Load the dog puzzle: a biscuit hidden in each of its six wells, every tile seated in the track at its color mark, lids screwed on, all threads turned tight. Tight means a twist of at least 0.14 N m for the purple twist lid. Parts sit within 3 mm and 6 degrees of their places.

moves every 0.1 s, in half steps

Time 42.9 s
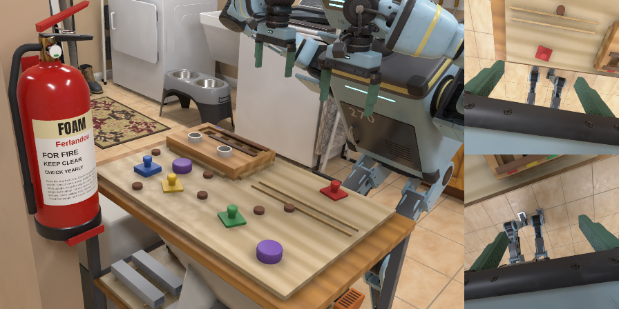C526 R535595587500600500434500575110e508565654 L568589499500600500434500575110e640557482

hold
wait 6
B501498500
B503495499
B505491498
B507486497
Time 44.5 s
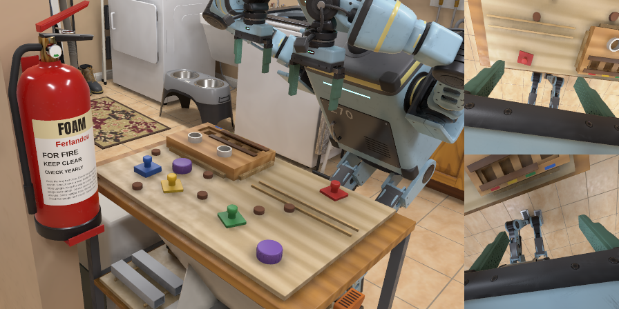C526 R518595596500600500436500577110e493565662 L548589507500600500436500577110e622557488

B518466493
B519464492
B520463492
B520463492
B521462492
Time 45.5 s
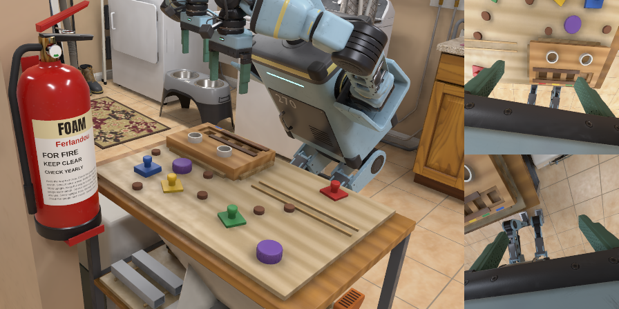C526 R475595620500600500440500580110e455565687 L500589529500600500440500580110e573557505

B517470493
B515473494
B513476495
B511479496
B510483496
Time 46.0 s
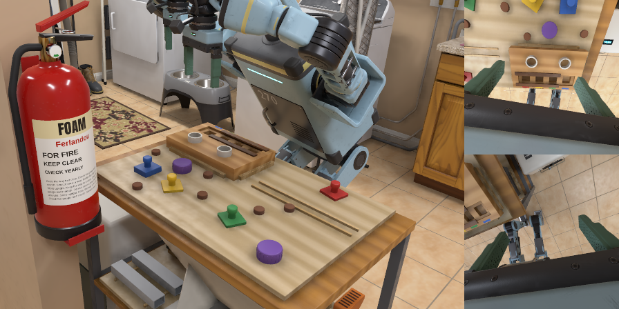C526 R461595629500600500442500581110e441565697 L484589538500600500442500581110e555557513

B507487497
B505491498
hold
hold
hold
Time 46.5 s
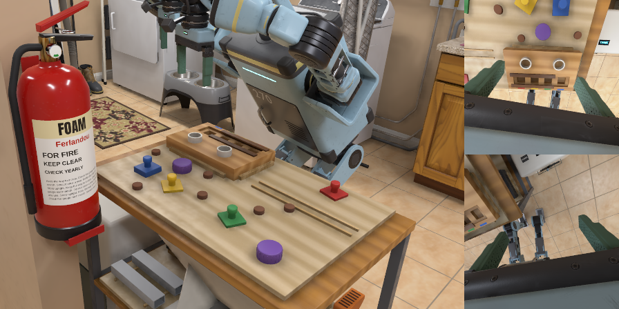C526 R457595630500600500442500582110e438565699 L480589539500600500442500582110e550557515

hold
hold
hold
hold
hold
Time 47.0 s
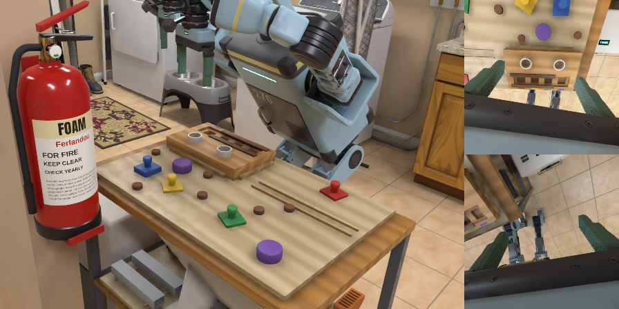C526 R457595630500600500442500582110e438565699 L480589539500600500442500582110e550557515

R491508508 L513516482500502500491
R477518519 L529534461500506500478
R459530531 L552564431500508500500
R448538542 L572588408500508500479e590558437
R455534538 L583604393500508500500e607566439
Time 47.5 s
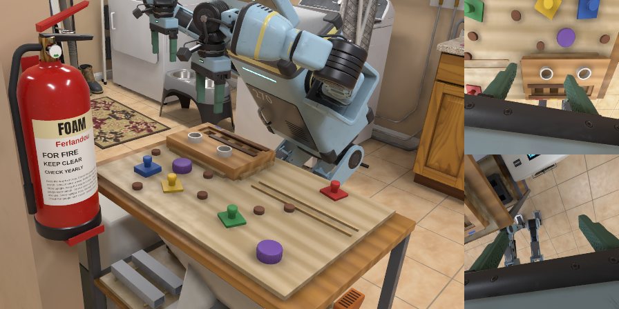C526 R448602638501600500442500582110e437572707 L493604523500600500447500585075e563566504

R471522527 L584604391500508500488e607570451
R486510513 L586608388501508498500e605576462
R494504503 L585608390500508500487e602570476
L584606391500508500500e598564487
R500500500 L579596400500508500494e585554496
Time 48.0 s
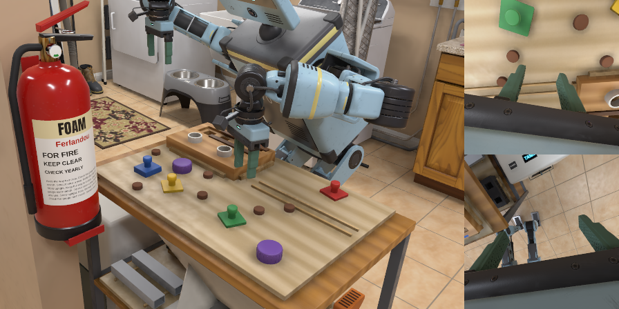C526 R445604640500600500442500582110e438575711 L516633493500600501454499589044e591584496

L560572424498508499500
L538546450498506499500
L517520475
L505506491
hold
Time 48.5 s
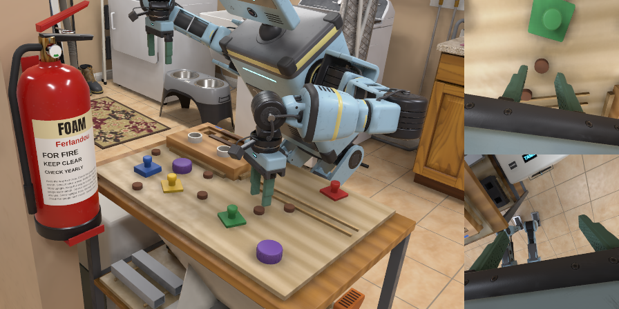C526 R445604640500600500442500582110e438575711 L524642484500600500457500590044e600590496

hold
hold
hold
hold
hold
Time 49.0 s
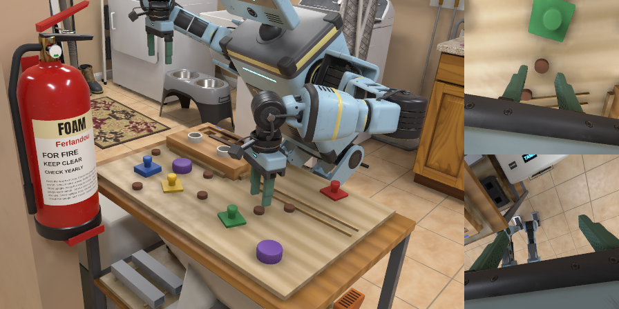C526 R445604640500600500442500582110e438575711 L524642484500600500457500590044e600590496

hold
hold
hold
L500524500
L497546501500502500490
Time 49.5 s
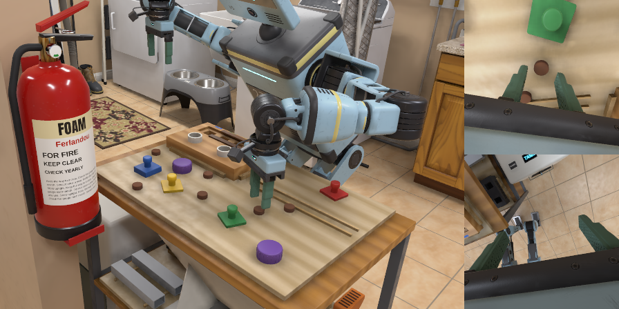C526 R445604640500600500442500582110e438575711 L523644484500600500457500590044e600591496

L498540499
L498520499500500500479
L500508500
hold
hold
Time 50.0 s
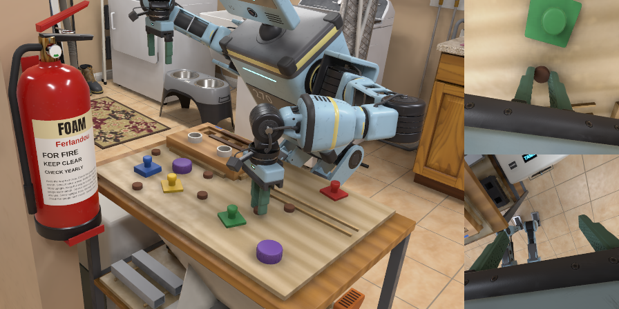C526 R445604640500600500442500582110e438575711 L523649484500600500457500590023e600592496

L501498503
L498474508
L492444521
L479422564e481470501
L462418610e461458500
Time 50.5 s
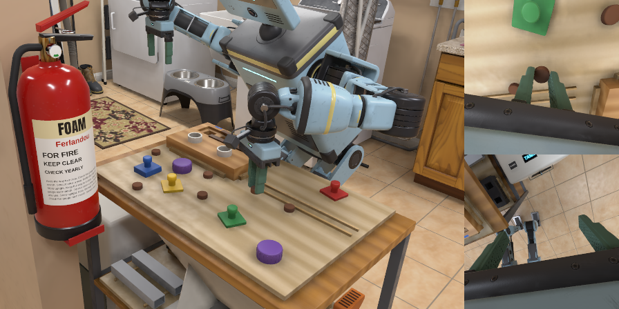C526 R445604640500600500442500582110e438575711 L520636494500600500457500590023e598589496

L451444645e440458500
L446480661e418466501
L443498666e404462507
L445504658
L458508624
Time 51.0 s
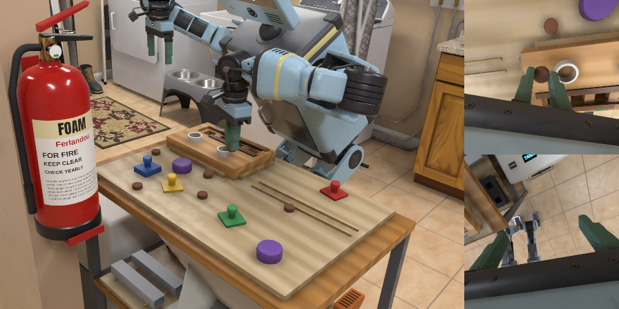C526 R445604640500600500442500582110e437575711 L506632531500600499457501590023e575579497

L472512583
L487510543
hold
hold
hold
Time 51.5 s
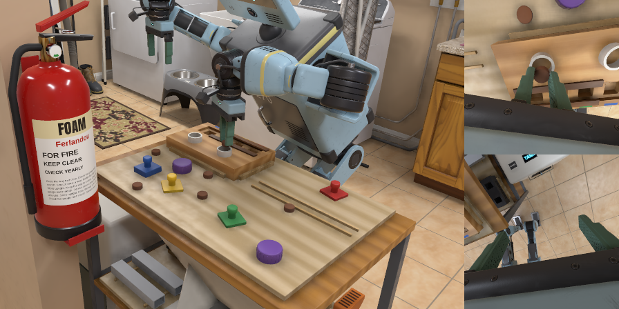C526 R445604640500600500442500582110e438575711 L503633543500600500457500590023e567577499

L500500500
hold
hold
hold
hold
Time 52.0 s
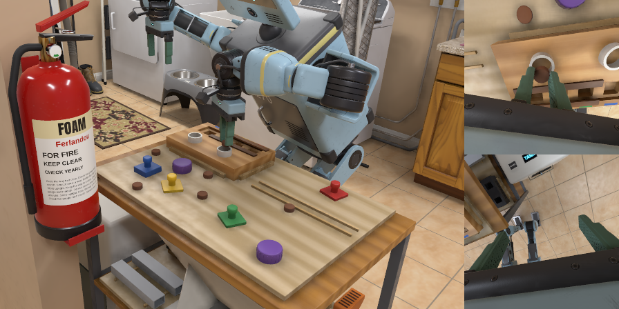C526 R445604640500600500442500582110e438575711 L503633543500600500457500590023e567577499

hold
L495504497
L491508495
L492516498
L496518500
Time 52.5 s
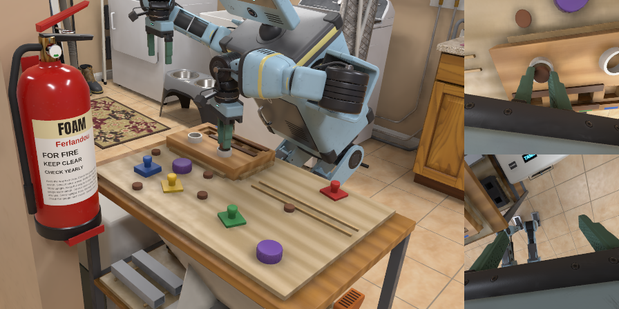C526 R445604640500600500442500582110e438575711 L501636542500600500457500590023e566578499

L500516500
L500510500500500500510
L500504500500500500509
hold
hold
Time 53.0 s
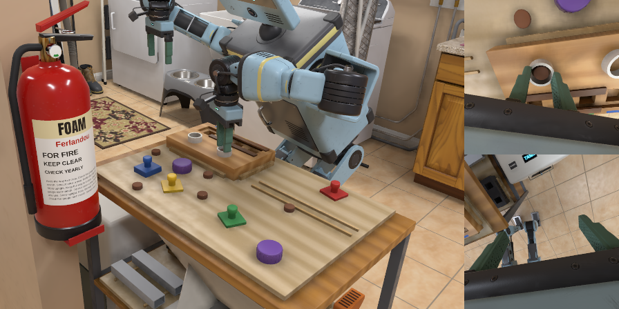C526 R445604640500600500442500582110e438575711 L501638542500600500457500591032e565580499

L501498498
L498480492500496500500e506488501
L494466478500492500505e510480503
L481476433500484500500
L465498385500474500504
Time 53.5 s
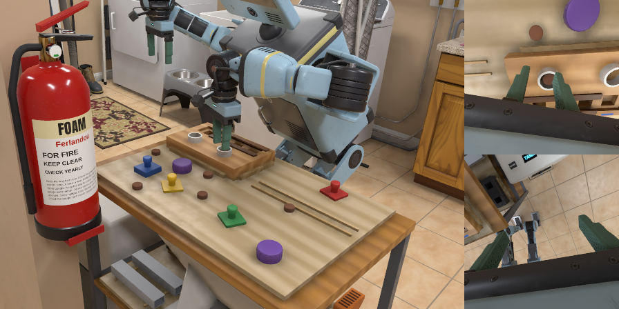C526 R445604640500600500442500582110e438575711 L499633535500600500452500588037e568578499

L454526348500470500500
L450542335500470500500e494530494
L462542362498472499500e487518499
L476528410497476501500
L487514458497486501500
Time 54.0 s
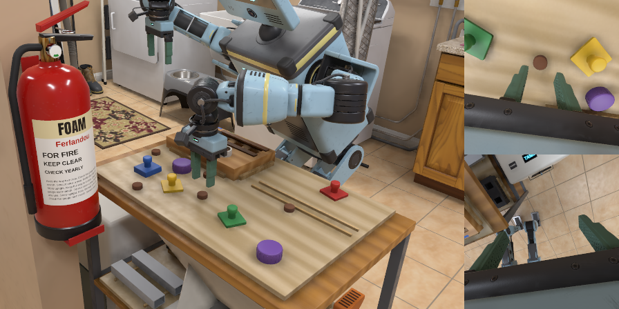C526 R445604640500600500442500582110e437575711 L489641499501600501430500571042e567584497

L494506487499496502503
hold
R500500500 L500500500
hold
hold
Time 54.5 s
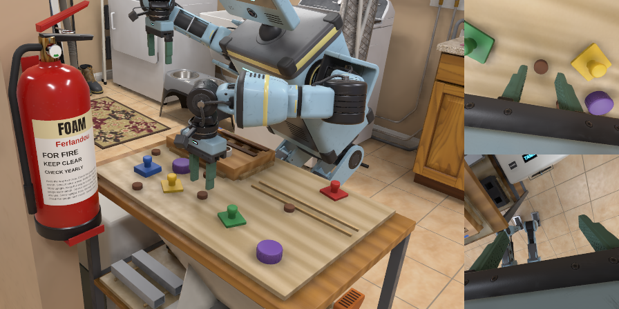C526 R445604640500600500442500582110e438575711 L489642498500600500429500571045e566584497

hold
hold
hold
hold
hold
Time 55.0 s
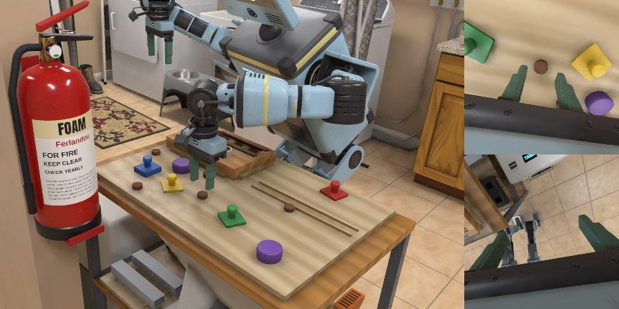C526 R445604640500600500442500582110e438575711 L489642498500600500429500571045e566584497

hold
hold
L502526501
L502548501498498499489
L503544499
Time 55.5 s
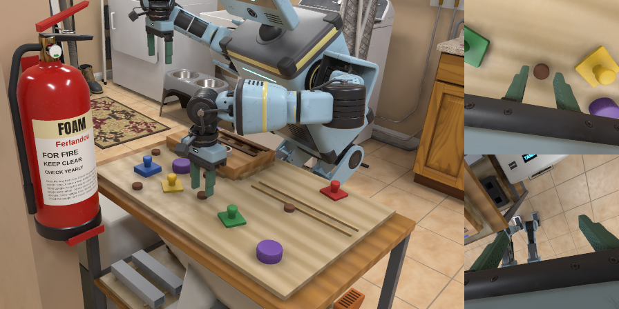C526 R445604640500600500442500582110e438575711 L489648498501600500429501570034e566587497

L500520500500500500480
hold
L499502502
hold
L501498503
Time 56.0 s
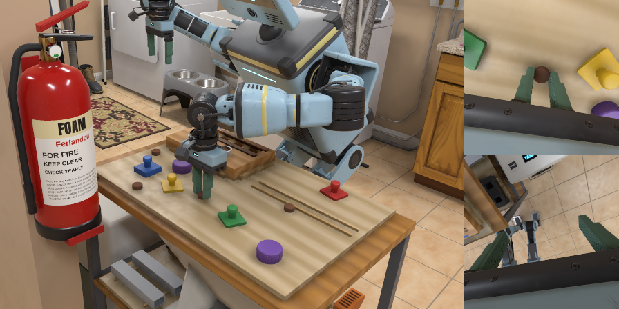C526 R445604640500600500442500582110e437575711 L489649499500600500429500570023e566588497

L501472510
L500442528
L499420581e497456510
L500416639e481446517
L502442684e461450524
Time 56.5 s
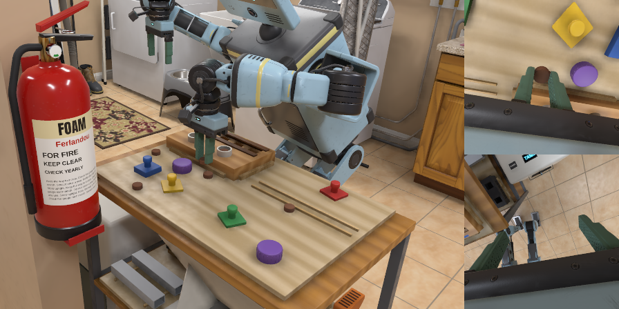C526 R445604640500600500442500582110e438575711 L489632520500600499429500570023e565579499

L503478705e436464530
L504498713e411464546
L504502708e397462563
L505512690502498501500e396470572
L504522657e405486572
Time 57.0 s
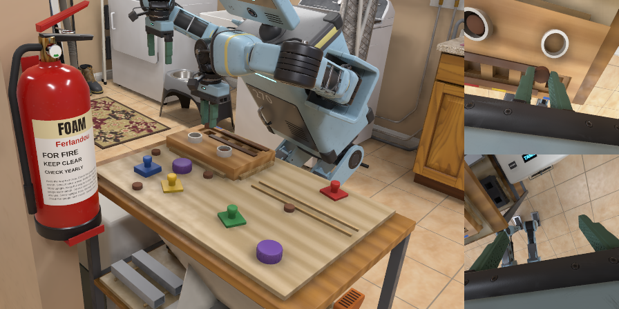C526 R445604640500600500442500582110e437575711 L490633573500600499429501570023e542569512

L503526599e437498549
L501524542503500499500e471504522
Le493504505
L499506502
hold
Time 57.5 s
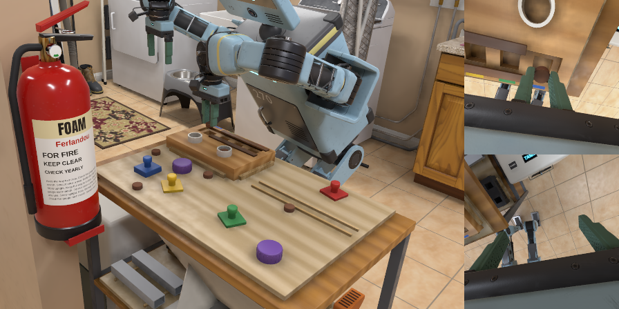C526 R445604640500600500442500582110e438575711 L490636582500600500428500570023e533569519

hold
hold
hold
hold
hold
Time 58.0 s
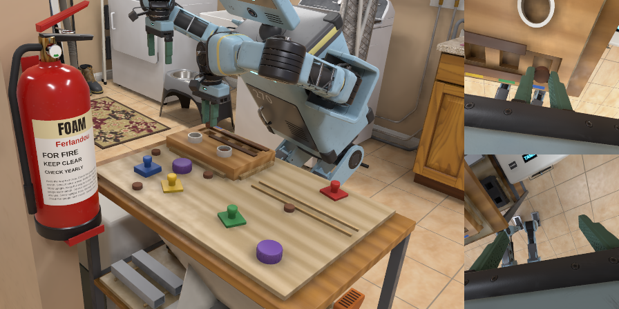C526 R445604640500600500442500582110e438575711 L490637582500600500428500570023e533569519

hold
hold
hold
L498526499
L498548499
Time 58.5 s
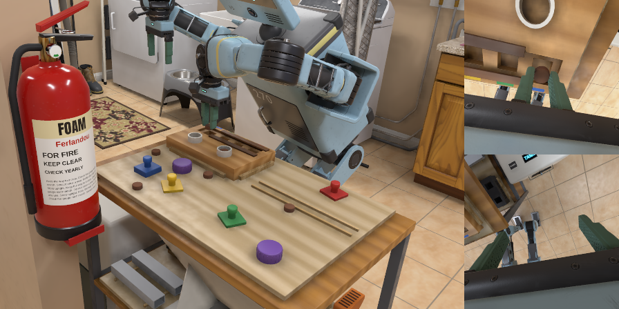C526 R445604640500600500442500582110e438575711 L490640582500600500429500570023e532570519

L500540500
L500516500500500500510
L500504500500500500509
hold
hold
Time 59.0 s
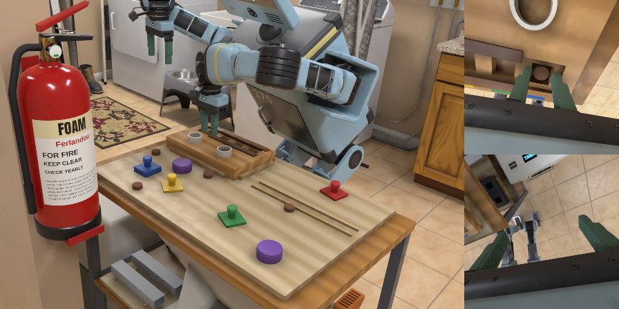C526 R445604640500600500442500582110e438575711 L490644582500600500429500570032e531573519

L500496500
L499472497
L492446493499500502504
L463446476
L430462453500500500504
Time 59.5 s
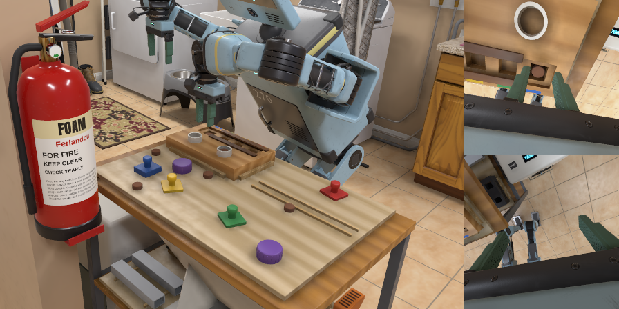C526 R446604640500600500442500582110e438575711 L485634579500600500429500570041e533570519

L396482428e488512505
L371500411500500500503e472520516
L376522414
L391538425
L429542452
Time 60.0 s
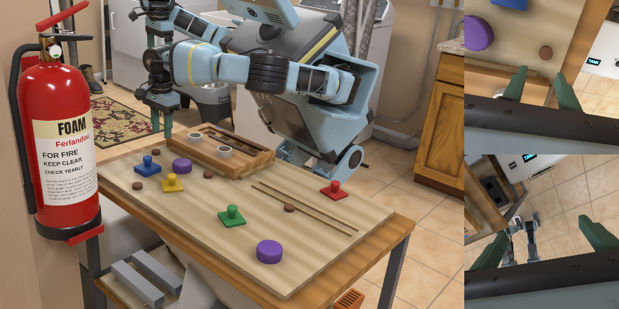C526 R445604640500600500442500582110e438575711 L455638558501600500428500570044e525578523

L466534478
L491518495
L498506499
hold
L500502500
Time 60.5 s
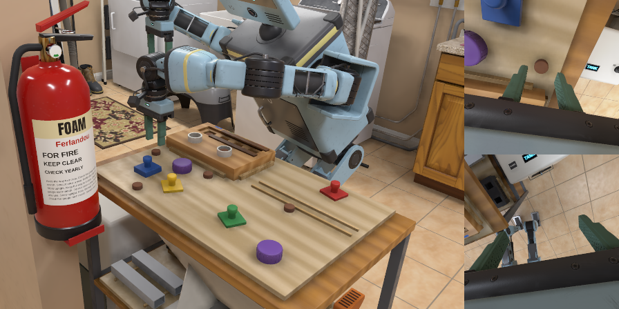C526 R445604640500600500442500582110e438575711 L453641556500600500428500570044e523581524

hold
hold
hold
hold
hold
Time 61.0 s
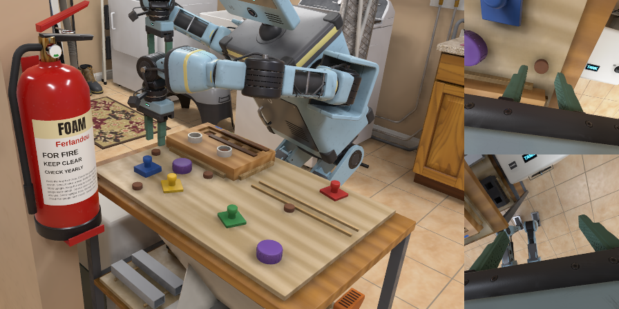C526 R445604640500600500442500582110e438575711 L453642556500600500428500570044e523581524

hold
hold
hold
hold
L500526500
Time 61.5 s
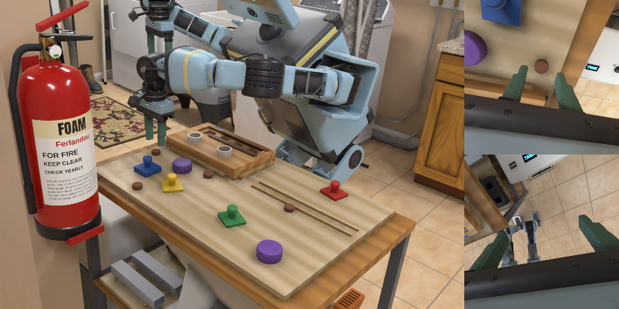C526 R445604640500600500442500582110e438575711 L453642556500600500428500570044e523581524

L500548500500500500490e496516500
L500544500e497518498
L500518500500500500477e498510499
L502506501e501504498
Le500500500
